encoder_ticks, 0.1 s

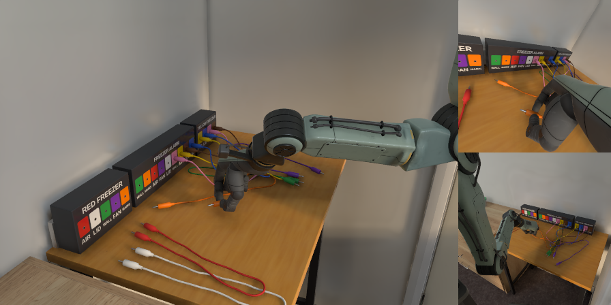R joints -33 -7 104 -35 -76 85, 508 150 22, 21 19 -96, 71 -71 1, 0, tips 22 41 129, 25 66 131, 8 54 76, -13 51 67. Torso joints 721. Camera 131 798 494, 44 -80 -41, -88 -48 0
1675,1973,3236,1655,1181,3016,0,22,41,129,25,66,131,8,54,76,-13,51,67,721

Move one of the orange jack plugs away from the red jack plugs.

1621,1923,3279,1640,1149,3069,0,23,52,124,26,56,126,8,53,76,-13,51,67,721
